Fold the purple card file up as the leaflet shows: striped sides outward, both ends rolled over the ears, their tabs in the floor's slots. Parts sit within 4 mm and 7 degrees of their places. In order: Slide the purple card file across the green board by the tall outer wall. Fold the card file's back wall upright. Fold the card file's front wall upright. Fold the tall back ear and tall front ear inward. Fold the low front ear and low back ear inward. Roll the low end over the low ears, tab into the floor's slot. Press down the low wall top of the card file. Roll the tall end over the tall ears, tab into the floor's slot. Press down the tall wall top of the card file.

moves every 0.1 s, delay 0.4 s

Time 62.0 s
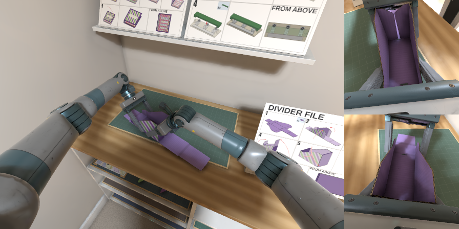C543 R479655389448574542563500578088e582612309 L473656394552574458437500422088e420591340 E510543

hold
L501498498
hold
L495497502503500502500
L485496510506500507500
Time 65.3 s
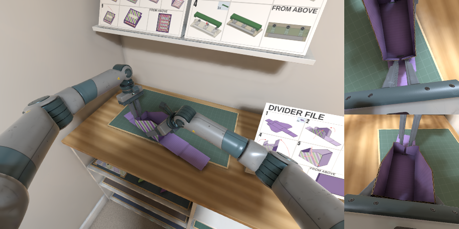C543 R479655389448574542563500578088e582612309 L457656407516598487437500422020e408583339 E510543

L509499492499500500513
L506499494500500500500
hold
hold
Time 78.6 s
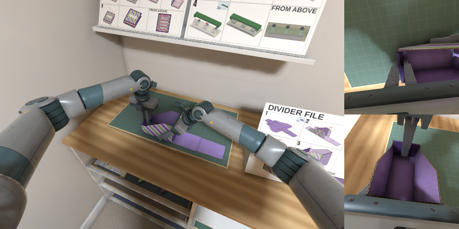C543 R491656386439575526540500592092e593607309 L469655396501600500592499460014e406583338 E510543

hold
hold
L501498499501500500497
hold
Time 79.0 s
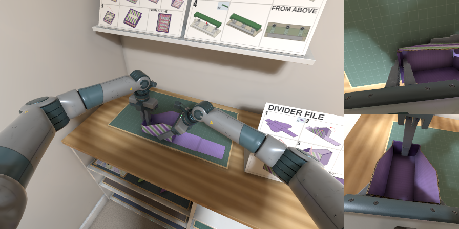C543 R491655386439575526540500592092e593607309 L468655396500600500592500460011e406583338 E510543

hold
L501499498500500500508
hold
hold
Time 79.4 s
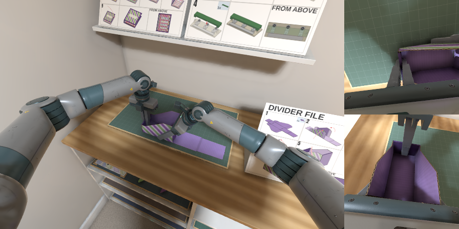C543 R491656386439575526540500592092e594607309 L468655396500600500592500460006e406583338 E510543

hold
hold
L501500499
L500502499
L500503499
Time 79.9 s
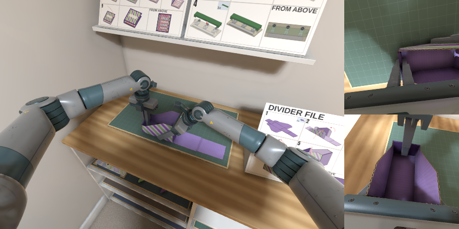C543 R491656386439575526540500592092e594607309 L468655396500600500592500460006e406583338 E510543

hold
L500503499
L500503499500500500515
hold
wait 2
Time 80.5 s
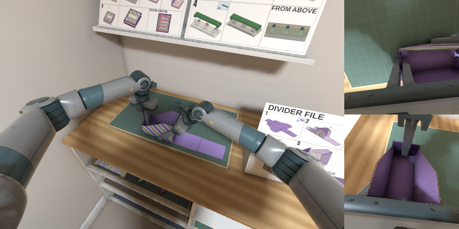C543 R491655386439574526539500592092e593607309 L468656396500600500591500460007e406583338 E510543

hold
hold
L501499499
hold
hold
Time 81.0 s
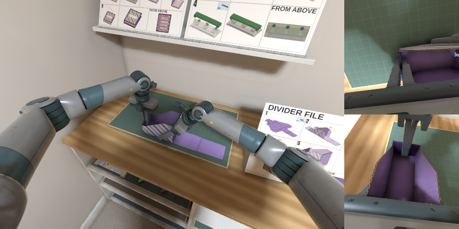C543 R491655386439575526539500592092e593607309 L468656396500600500591500460020e406583338 E510543

hold
R501499499500500501493 L501480499
L501464499500500500494
L501455499
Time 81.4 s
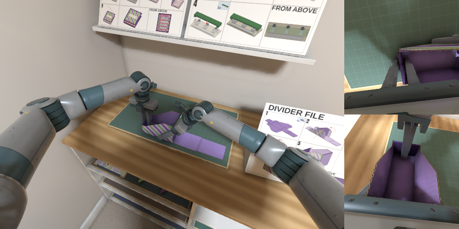C543 R491655386439575526540500592092e594607309 L468657396500600500592500460022e406584338 E510543

L499461498
L497472500
L495483501
L494495502
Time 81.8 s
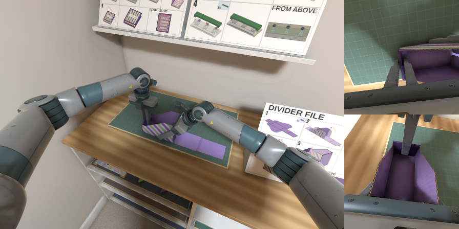C543 R491655386438574526540500592088e594608309 L469651396500600500591500460016e406582338 E510543

L493504502
L495509501
L497510500
L500507499
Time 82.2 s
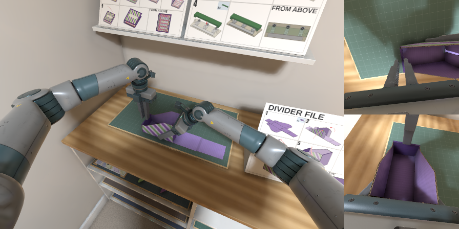C543 R491655386438574526540500592088e594608309 L467642396500600500592500460016e404577339 E510543

L501502499501500500507
L502494499500503499500
L502486499500507498519
L502481498499511497500
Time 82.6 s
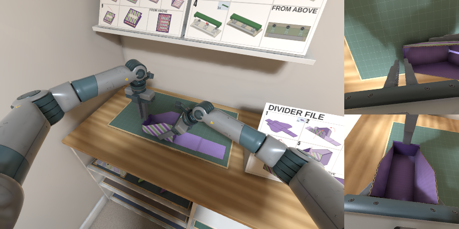C543 R491656386438574526540500592088e594608309 L466645397500600500592500460016e404578338 E510543

L501480499499514495513
L499485499498517493500
L497488501497519490513
L496491501497521488500
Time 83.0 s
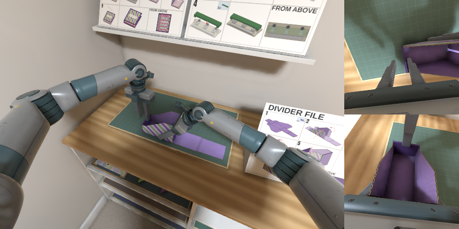C543 R491655386438574526540500592088e594608309 L466643397502600500590498456036e403577338 E510543

L495493501497522487513
L495495501498522487500
L495496501499522487512
L496497501501522486500
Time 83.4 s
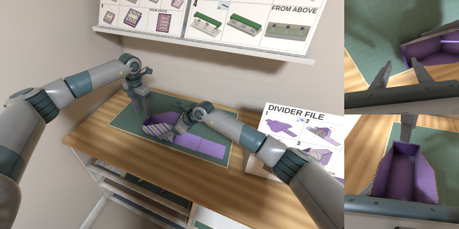C543 R491655386438574526540500592088e594608309 L465638397509599496580490440062e401575338 E510543

L496498501502522486511
L496499501502522487500
L496500501503522487511
L497501500503522487500
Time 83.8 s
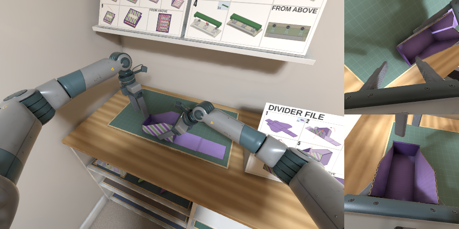C543 R491655386438574526540500592088e594608309 L464637398522597490560478423087e398576336 E510543

L497502500504522487511
L498501500505521487500
L498502499506521486508
L500502499507521486500
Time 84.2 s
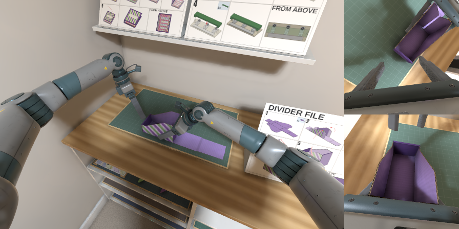C543 R491655386438574526540500592088e594608309 L462637399533593485536473411109e396578335 E510543

R500499498500500500515 L500502498508520486500
L502502498508520486500
R500499498500500500530 L504502497508519486500
L505503497509519486500
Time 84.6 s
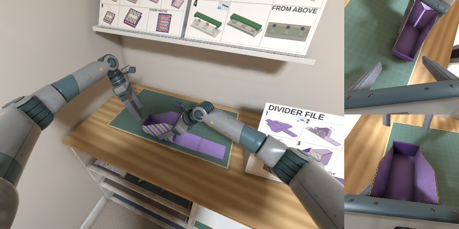C543 R491655386438574526540500592088e594608309 L461638399543588481510475404128e396580334 E510543

R502498498500500500508 L507502497509519485500
R508497495 L509504495509518486500
R517496492 L511505494508516487500
R526494488 L514508493506512491500
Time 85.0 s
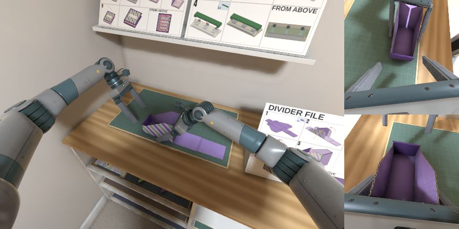C543 R491656386438574526540500592119e594608309 L462639399552582478485484403128e396583333 E510543

R532493485 L518511491503507494495
R535490483500500499500 L526518487
R536489482500500498493 L535525483501501499492
R538487482499500498500 L544532479
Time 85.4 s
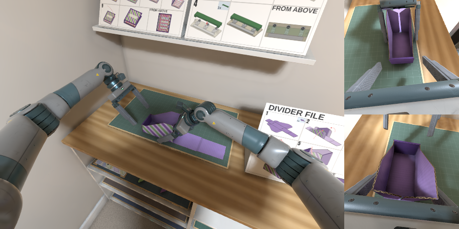C543 R494655385438574526540500592127e596608308 L464641398560576475464497407128e398586333 E510543

R537486482499500498500 L547535478
R528489487499500498500 L537526482
R516493491 L522515489
hold
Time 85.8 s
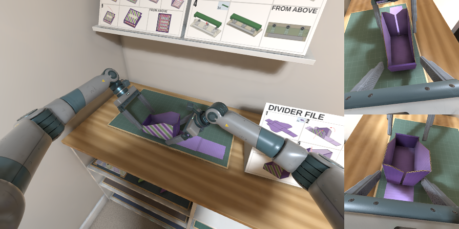C543 R504652380439575527540500592120e606607304 L473647394561574473460500408114e400591332 E510543

R501498498 L501500498500500500470
L500499499
hold
hold
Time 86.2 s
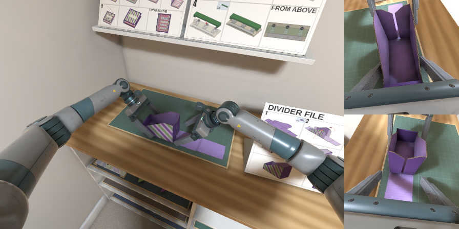C543 R512649377441576526540499592120e614605301 L483655389561575474460500408114e403597331 E510543

hold
L501498498500500500496
hold
hold
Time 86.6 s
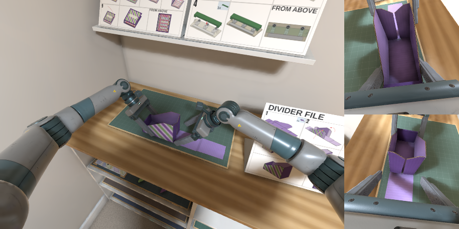C543 R513649376441576526540500592120e615604301 L483656389561575473460500408088e404597331 E510543

L500499499
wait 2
R512497494495506500489 L500498499
R523494488490512500469 L500497498
R532490482487518500500 L499494498500501500500
R532487478486520501481 L498491497500502500500
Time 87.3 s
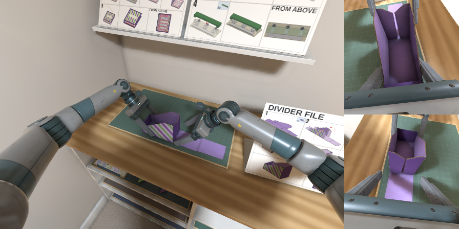C543 R513649376441576526540500592120e615604301 L483655389561574473460500408088e404597331 E510543

R530486475486521502500 L496488497500503500500
R528486473487521503481 L495488496500504500500
R526487472487521504500 L494488496500505500500
R526489471487521504481 L494490495500505500500
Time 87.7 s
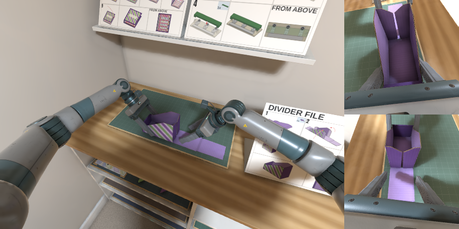C543 R519647373444579526552508585075e618603299 L483655389561574473459500409088e404597331 E510543

R526492470487521505500 L494491496500504500500
R527492469488521506492 L495492496500504500500
R528495466489521507500 L494492496500504500500
R530496464490521509494 L494492496500505500500
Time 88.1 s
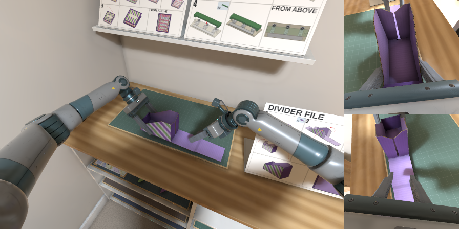C543 R528643365448581527569522569037e626602293 L482651388560574470455500411088e403595332 E510543

R530498461490521510500 L494493495500505500500
R530499460491521511494 L494494495500505500500
R526501459492521511500 L494495495500505500500
R522502460492521511496 L493495495500505500500
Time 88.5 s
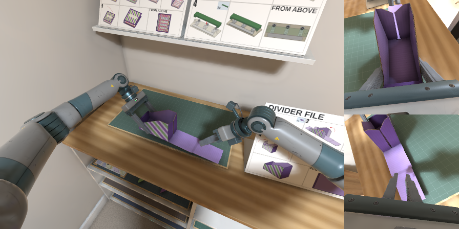C543 R537641356449581528581534547018e634603284 L480649387558574468451500413088e403594332 E510543

R515503462493521512500 L493495495500505500500
R508504466492521512494 L493495496500505500500
R502506474492520512500e508507467 L494496496500504500500
R498508483491519511500 L496498497500503500500
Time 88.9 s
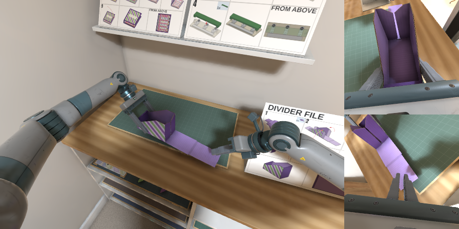C543 R546641343447578533585548523006e644604269 L478648386556574464447500415088e403593333 E510543

R497511490490518511500 L497499497500502500500
R497513495489517511500
R498516498489516511500
R498519500489516511500
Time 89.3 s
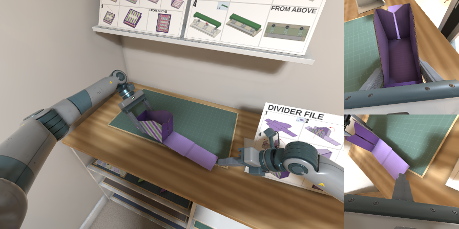C543 R549643334445574539580560499000e650606254 L476646386555574461442500418088e403592334 E510543

R497520500489516511500 L500499499
R497520501490515511500
R498515501493511508500
hold
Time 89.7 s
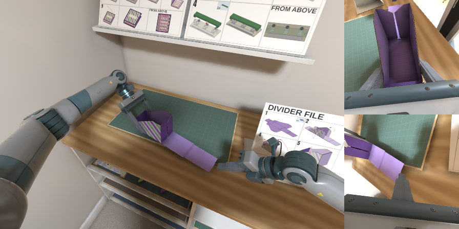C543 R549647332444572540570567477000e649610249 L475646385554574461441500419088e403592334 E510543

hold
hold
hold
hold
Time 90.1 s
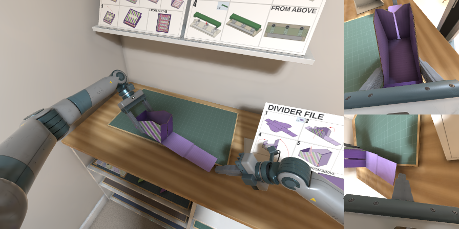C543 R548653333442570541558571460000e646615245 L475646385554574461441500419088e403592334 E510543

hold
R499499499 L499499499
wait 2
R491500505 L499499499
R483500510
R479499513
R482495511
R487485509e491502521
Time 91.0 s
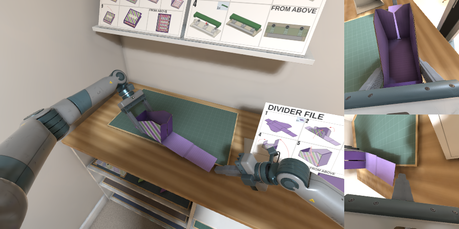C543 R548654333442570542557571459000e646616245 L475646385554574461441500419088e403592334 E510543

R488473507e495497522
R490460509502500503500e499492521 L504500497
R492450510505499507500e502488516 L502500499500499499500
R492442517507498510500e504487515 L503501500500498500500
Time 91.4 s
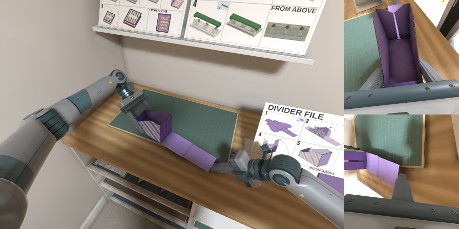C543 R543654336443571541557571459000e642619249 L474647386553575461441500419088e403591334 E510543

R492439523509496512500e504487516 L505501501500496500500
R489440530507495510500e498486530 L507502502500495500500
R485445537504494506500 L508504504500494500500
R478457543501493501500 L509505504500494500500
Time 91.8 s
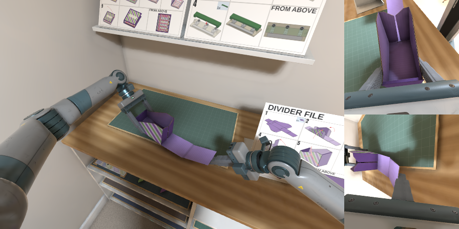C543 R539644339441568543555573460000e641618255 L475647385554574461441500419088e403592334 E510543

R470472548499492498500 L509506505501493500500
R463488549497492494500 L510506504501493500500
R459499549495492491500 L510506504501492500500
R458504545495493489500 L510507503500493500500
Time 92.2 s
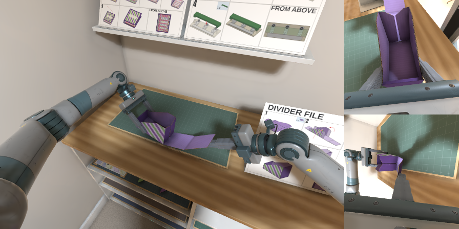C543 R536625348432558544549581468000e641613263 L477648386556574464446500416088e403593334 E510543

R460507540495494490500 L509507503500493500500
R463508533497495492500 L508507502500494499500
R468509526498496495500 L506507502
R473508519499498495500 L504507501500497500500
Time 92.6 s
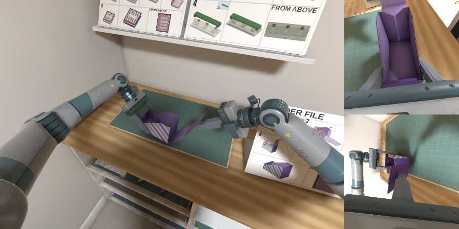C543 R526619363431562536555578471000e629609284 L480650388559575468452500412088e403594332 E510543

R479508513498499494510 L503508500
R485506508496500490507 L502507499
R490505504495500487522 L501505499
R494505502494500485500
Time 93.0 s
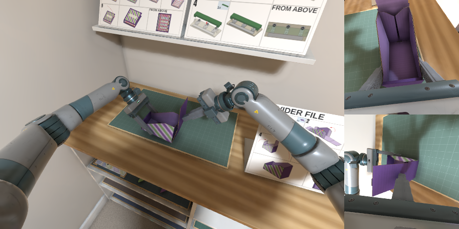C543 R513621375435570529564571471000e615604300 L483652389561574472458500409088e403596331 E510543

R496506500494500484500
R497507500493500484500
R497508501493501484527
R497507500494500486500
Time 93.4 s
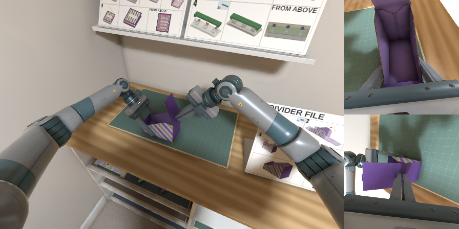C543 R507624379441577525570564469004e606600308 L483655389561574473460500408088e404597331 E510543

R497505501495500489500
R498503500497500492500
R499502500498500494500 L501499498500500500510
L501499498500500500508
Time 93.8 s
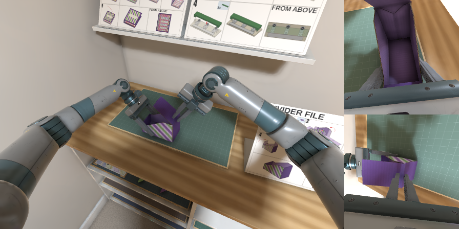C543 R506626379456588519580548465030e599593315 L483655390561574473460500408088e404597331 E510543

hold
hold
R501500499499500499500
R500504499496500493500
